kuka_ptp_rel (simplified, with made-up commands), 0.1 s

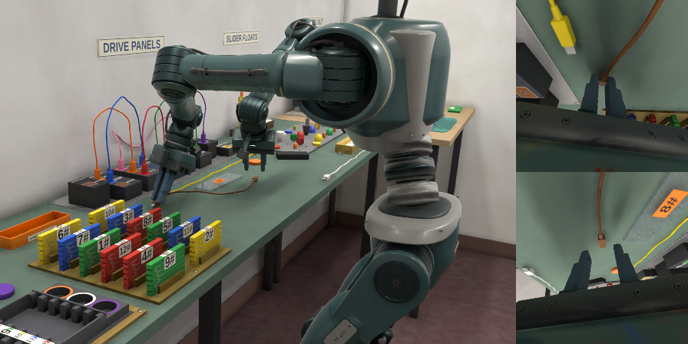R joints 98 25 -127 114 71 -88 -18, 402 -204 854, 19 -52 -84, 94 35 0, 34. L joints 89 7 -117 75 80 -82 -38, 512 93 827, 13 38 -91, -94 33 0, 11. Torso joints 391. Base. Camera -257 1203 1282, 40 -87 -28, -90 -43 4

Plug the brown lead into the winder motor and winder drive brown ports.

R: PTP_REL {A1 -0.57, A2 -2.19, A3 -0.72, A4 -0.77, A5 -0.26, A6 -2.31, A7 1.68}
L: PTP_REL {A1 0.29, A2 2.09, A3 1.14, A4 0.92, A5 1.89, A6 1.77, A7 -1.78}
L: GRIP(0.0)
SET_torso({t1 -2.4})
